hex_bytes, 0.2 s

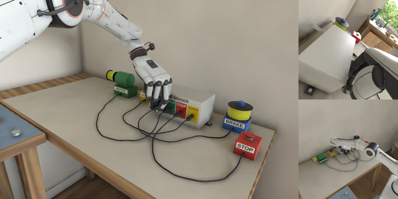R 40 332 750, 1 100 1, 72 0 -69, 6, tips 18 50 176, 32 78 178, 9 77 179, -15 61 79, -31 59 72. Base. Camera 384, 1 38 93, 100 -3 0

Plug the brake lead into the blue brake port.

76A80C809800800800FFF8008008008008008008008008008008008008008008008047FF800
